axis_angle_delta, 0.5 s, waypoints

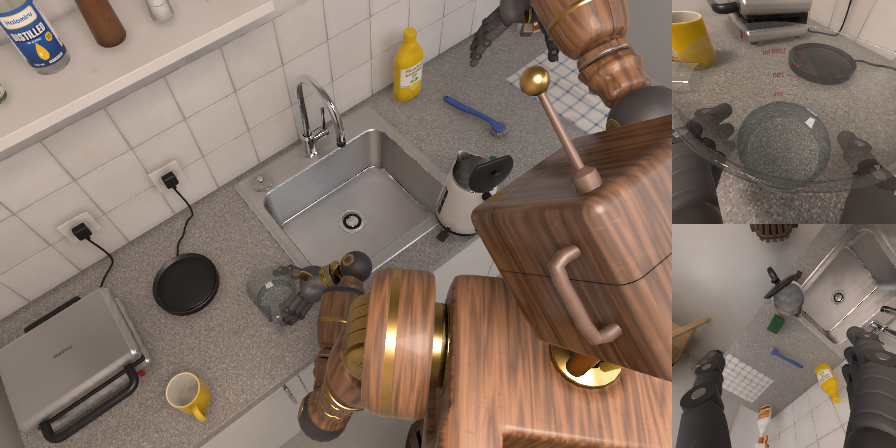R 664 44 1461, 0 0 -100, 0 100 0, 126, tips 0 -75 145, 23 74 147, 0 74 147, -23 74 147. L 305 529 974, -21 85 -48, 97 24 0, 114, tips 0 69 145, 23 -63 147, 0 -63 147, -23 -63 147. Camera -158 215 2133, 51 15 -85, 15 -99 -8

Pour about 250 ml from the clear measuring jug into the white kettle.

right position: 0.2 -0.2 0.0; rotation: 0.43 0.63 -0.65 0.1
left position: 0.3 -0.1 0.0; rotation: 0.45 0.68 -0.58 0.1; gripper: 11.1; thumb: 0.0 0.0 0.0; index: 0.0 0.2 0.0; middle: 0.0 0.3 -0.1; ring: 0.0 0.7 -0.1
